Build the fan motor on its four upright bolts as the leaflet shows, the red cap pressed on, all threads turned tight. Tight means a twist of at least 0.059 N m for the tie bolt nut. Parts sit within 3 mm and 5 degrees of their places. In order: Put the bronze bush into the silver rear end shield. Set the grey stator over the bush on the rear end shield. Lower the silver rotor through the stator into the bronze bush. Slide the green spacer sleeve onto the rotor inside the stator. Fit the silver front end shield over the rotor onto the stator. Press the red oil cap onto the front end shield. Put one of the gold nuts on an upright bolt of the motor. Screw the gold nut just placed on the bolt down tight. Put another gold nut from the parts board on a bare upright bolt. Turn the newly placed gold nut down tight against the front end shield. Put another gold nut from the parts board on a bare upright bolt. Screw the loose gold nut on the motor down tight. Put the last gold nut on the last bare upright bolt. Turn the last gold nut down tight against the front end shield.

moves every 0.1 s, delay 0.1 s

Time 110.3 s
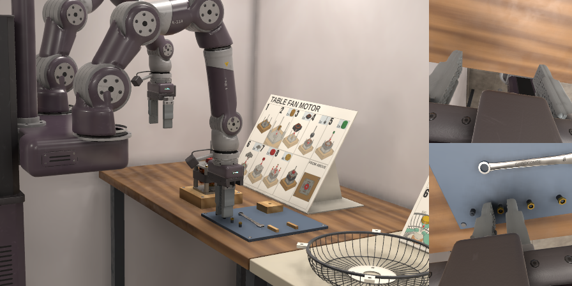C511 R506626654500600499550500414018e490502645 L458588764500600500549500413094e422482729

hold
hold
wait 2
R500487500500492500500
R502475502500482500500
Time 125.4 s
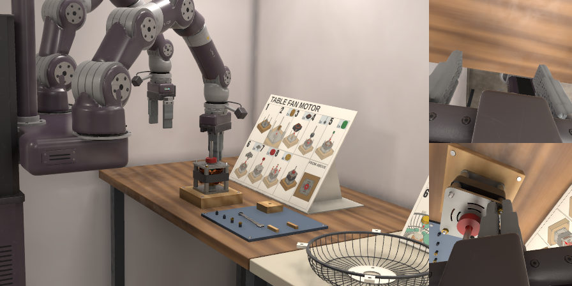C511 R500604714500600499557501582007e472500670 L458588764500600500549500413094e422482729

R500499499500560500500
R499499499501560500500
R499499499501561500500
R499499499500559501500
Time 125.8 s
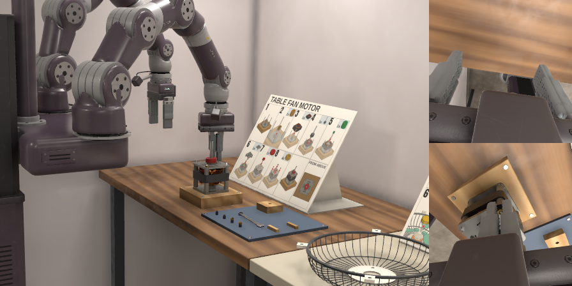C511 R500604714500600499598500517007e472500670 L458588764500600500549500413094e422482729

R499499499500560501500
R499499499501561500500
R499499499501559500500
R499499499501559500500
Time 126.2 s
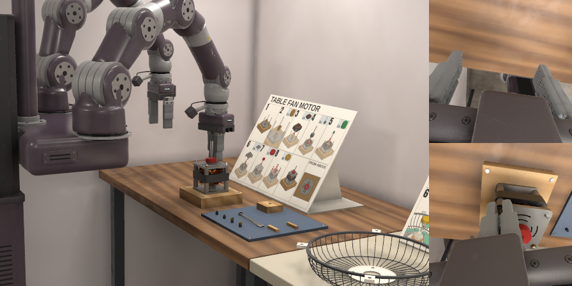C511 R500604714500600500575500433007e472500670 L458588764500600500549500413094e422482729

R499499499500560500500
R499499499500559501500
R499499499501559501500
R499499499501560500500
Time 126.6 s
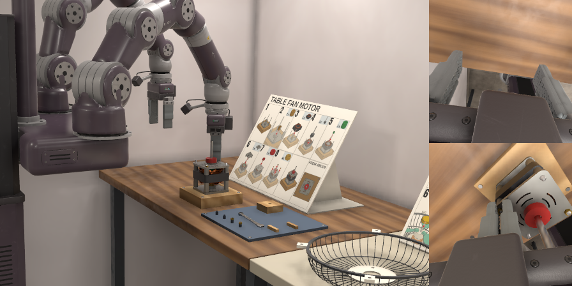C511 R500604714499600499484499401007e472500670 L458588764500600500549500413094e422482729

R499499499501560500500
R499499500500560500500
R499499500500560500500
R499499500501559500500
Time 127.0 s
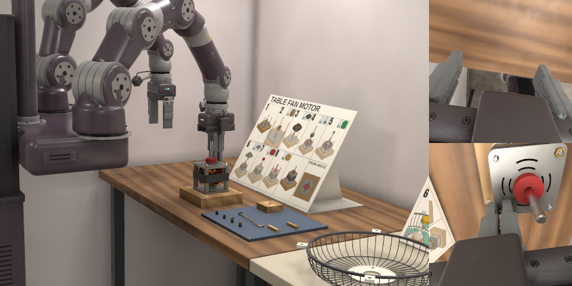C511 R500604714500600499413499451007e472500670 L458588764500600500549500413094e422482729

R499499500501560500500
R499499500501556500500
R500499500500534500500
R500499500500513500500
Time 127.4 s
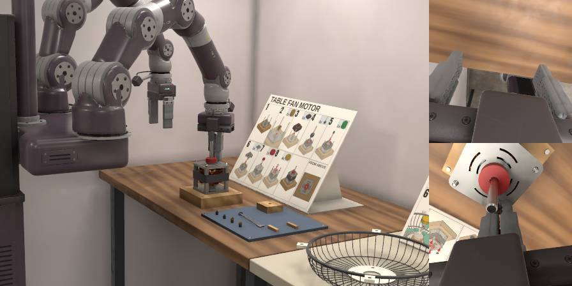C511 R500604714500600500405500531007e472500670 L458588764500600500549500413094e422482729

hold
hold
R500499500501475500510
R500499500501450500506
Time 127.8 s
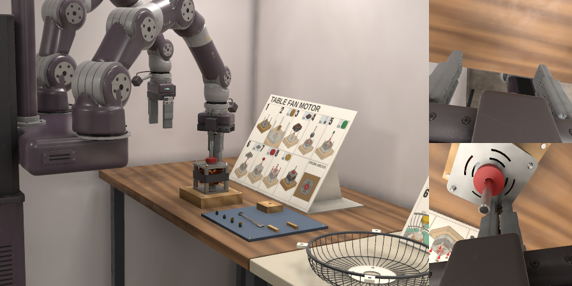C511 R500604714500600499405500532008e472501670 L458588764500600500549500413094e422482729

R499499499500440500500
R499499498500439499500
R499499498500439500500
R500499499500441500500
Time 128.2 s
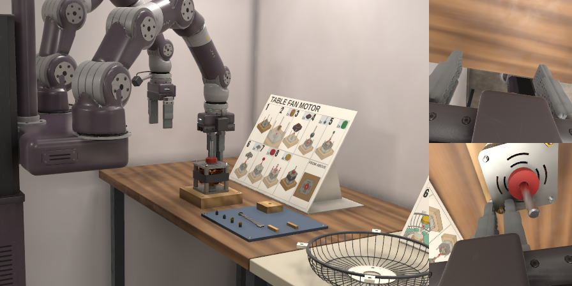C511 R500604714500600500410500456013e472500670 L458588764500600500549500413094e422482729

R500499499500441500500
R500499499500440500500
R499499499500441500500
R499499499500440500500
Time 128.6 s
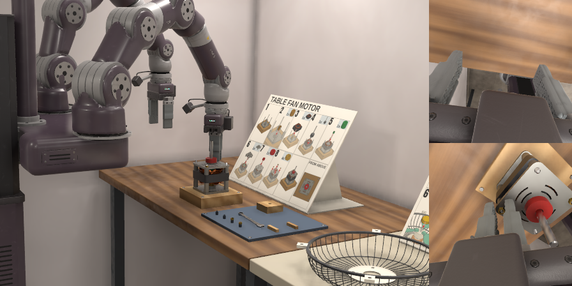C511 R500604714500600500489500401013e472500670 L458588764500600500549500413094e422482729

R500499498500440500500
R500499498500441500500
R500499499500440500500
R500499499500441499500
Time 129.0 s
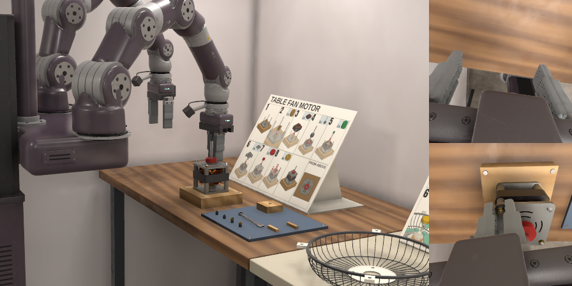C511 R500604714499600500563500422013e472500670 L458588764500600500549500413094e422482729

R500499499500440499500
R499499499500440500500
R499499499500440500500
R500499499500441500500
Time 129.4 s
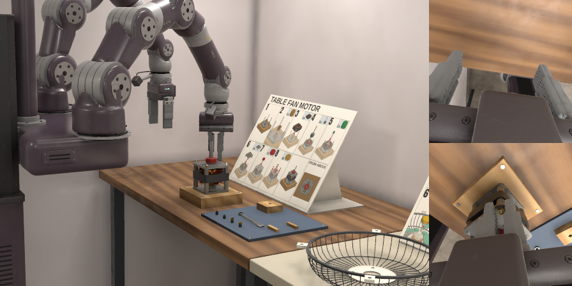C511 R500604714499600500600501501013e472500670 L458588764500600500549500413094e422482729

R500499498500441499500
R500499498500440499500
R499499499500439500500
R499499499500441500500
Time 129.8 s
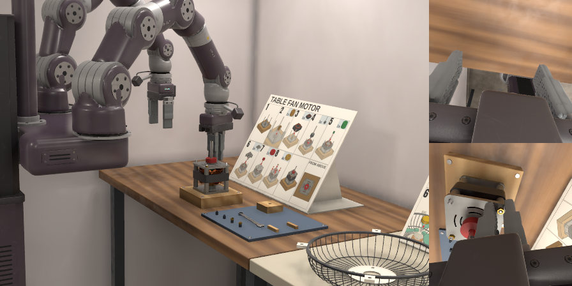C511 R500604714500600500553501585013e472500670 L458588764500600500549500413094e422482729

R500499499500440500500
R500499499500448499487
R500499499500491500500
R499499499500535500500
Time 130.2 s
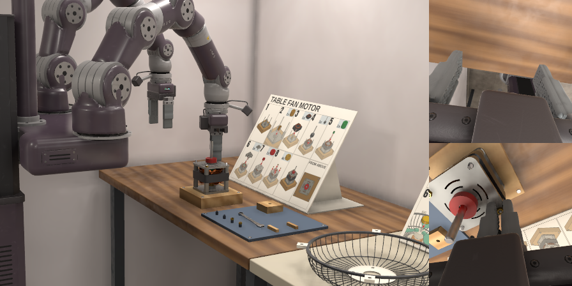C511 R500604714500600499480501598007e472501670 L458588764500600500549500413094e422482729

R499499499501556500500
R499499499501559500500
R499499499500561500500
R499499499500561500500
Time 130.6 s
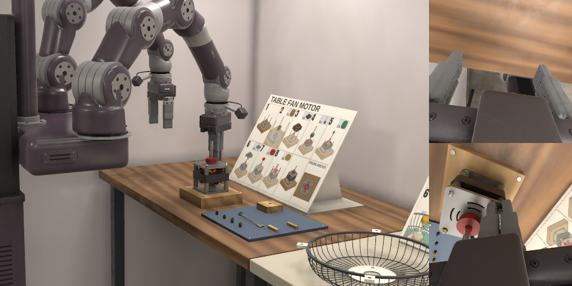C511 R500604714500600500556500583007e472500670 L458588764500600500549500413094e422482729

R499499499500560500500
R499499500501560500500
R499499500501559500500
R499499500501559500500
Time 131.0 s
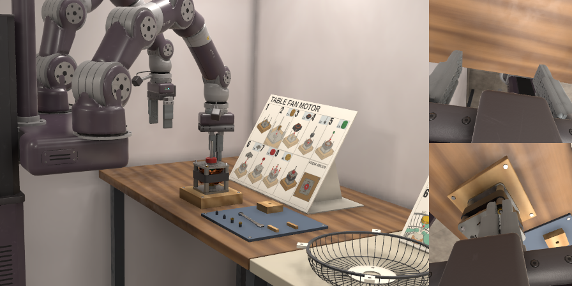C511 R500604714500600499598500517007e472501670 L458588764500600500549500413094e422482729

R499499500501561501500
R499499500501560501500
R500499500501559500500
R500499500500559500500
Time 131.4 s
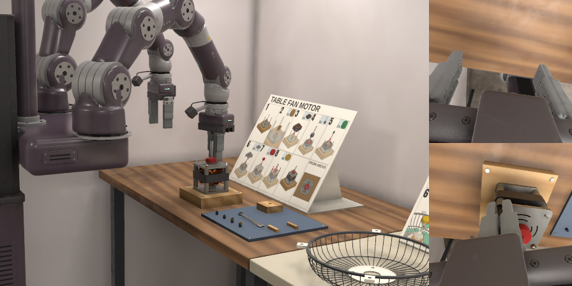C511 R500604714500600500567500426007e472501670 L458588764500600500549500413094e422482729

R500499500500560500500
R500499500501560500500
R500499499501559500500
R500499499501560500500
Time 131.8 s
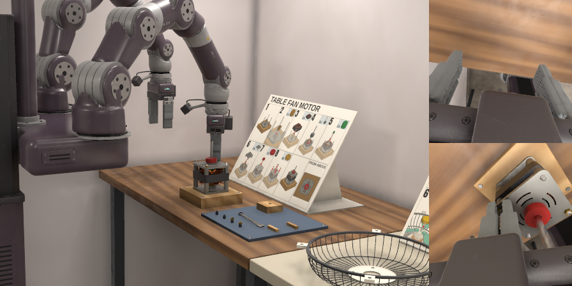C511 R500604714500600499484499401007e472501670 L458588764500600500549500413094e422482729

R500499499501559500500
R500499499500560500500
R500499499500559500500
R500499499500561500500
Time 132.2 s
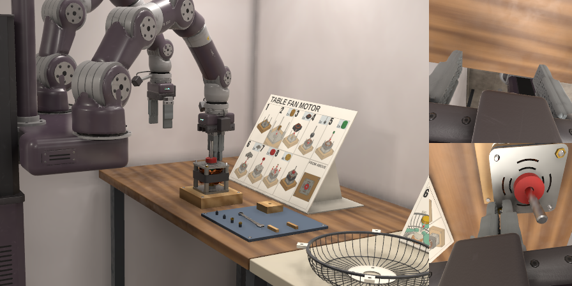C511 R500604714499600499413499451007e472501670 L458588764500600500549500413094e422482729

R499499499501560499500
R499499499501555499500
R499499499500535500500
hold
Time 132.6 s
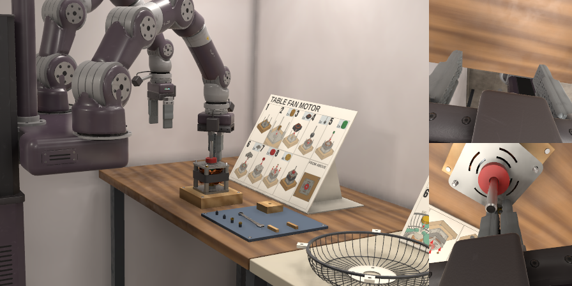C511 R500604714500600500405500531007e472500670 L458588764500600500549500413094e422482729

R499499499500502500500
hold
R499499499500496500510
R499499499500475500506
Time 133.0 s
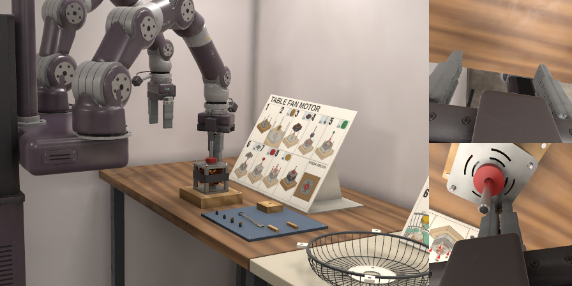C511 R500604714500600499406500535007e472501670 L458588764500600500549500413094e422482729

R499499499500452500500
R500499499500442500500
R500499499500440500500
R499499499500440500500
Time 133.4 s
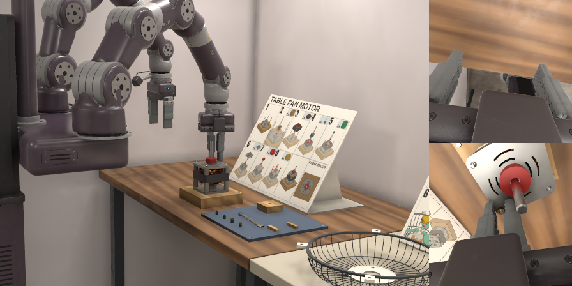C511 R500604714500600499406500467013e472501670 L458588764500600500549500413094e422482729

R499499499500441500500
R500499499500440500500
R500499499500440500500
R500499498500441500500
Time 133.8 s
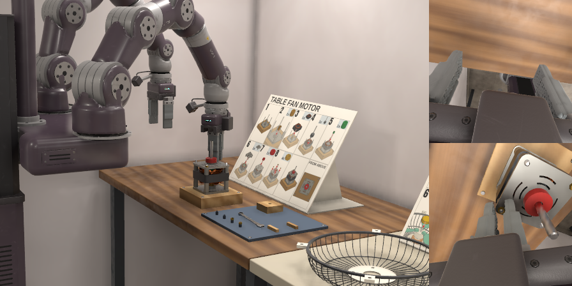C511 R500604714500600500457500410013e472501670 L458588764500600500549500413094e422482729

R499499498500441500500
R499499499500441500500
R500499499500440500500
R500499499500440500500
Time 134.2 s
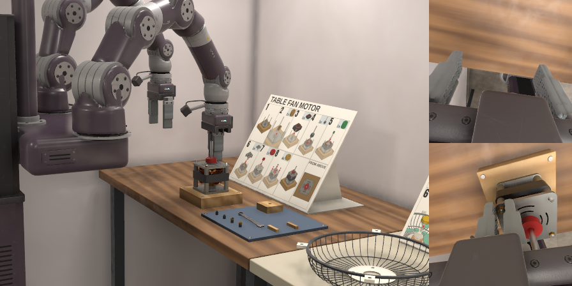C511 R500604714500600500543500410013e472501670 L458588764500600500549500413094e422482729

R500499499500440500500
R499499499500440499500
R499499498500440499500
R500499498500440500500
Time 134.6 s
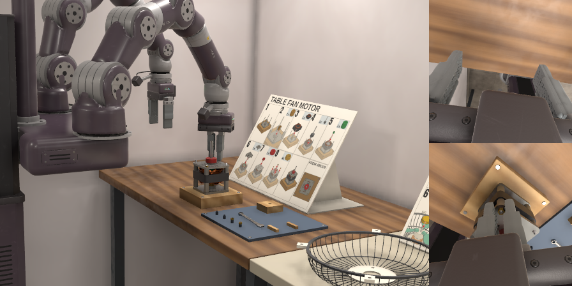C511 R500604714500600500598500478013e472501670 L458588764500600500549500413094e422482729

R500499499499441500500
R500499499500440499500
R499499499500440500500
R499499498500441500500
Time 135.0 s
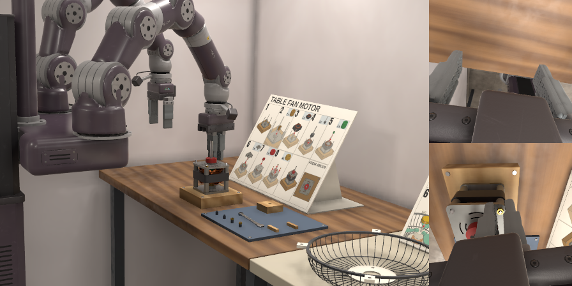C511 R500604714500600500570501571013e472501670 L458588764500600500549500413094e422482729

R500499499500441500500
R500499499500441499500
R500499499500449499487
R499499498500490500500
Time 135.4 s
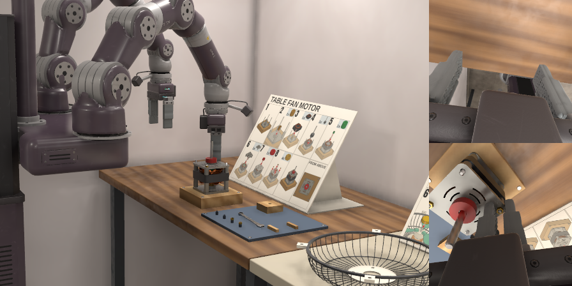C511 R500604714500600499490501599013e472501670 L458588764500600500549500413094e422482729

R499499499501534500500
R499499499501556500500
R499499499500560500500
R499499499500561501500
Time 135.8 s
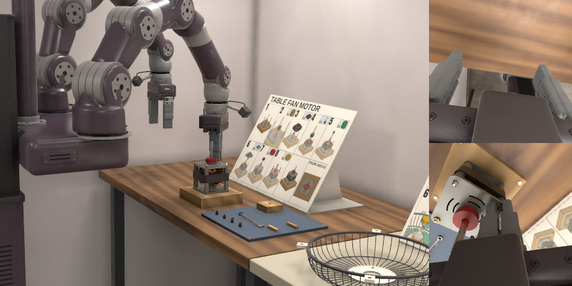C511 R500604714500600500537500593008e472500670 L458588764500600500549500413094e422482729

R499499499501560501500
R499499499501560500500
R499499500500560500500
R499499500500560501500
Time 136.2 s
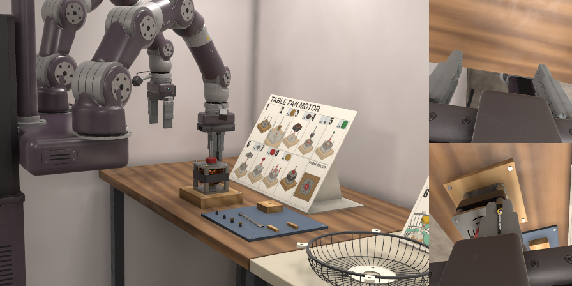C511 R500604714500600500596500529008e472500670 L458588764500600500549500413094e422482729

R499499500501559501500
R499499500501559500500
R499499500500561500500
R500499500501560500500
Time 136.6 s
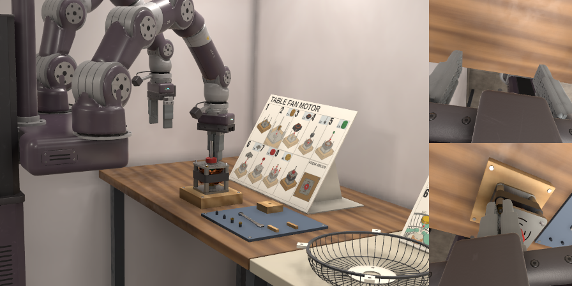C511 R500604714500600499582500442008e472501670 L458588764500600500549500413094e422482729

R500499500501559500500
R500499500501560500500
R500499500501560500500
R500499499501560500500
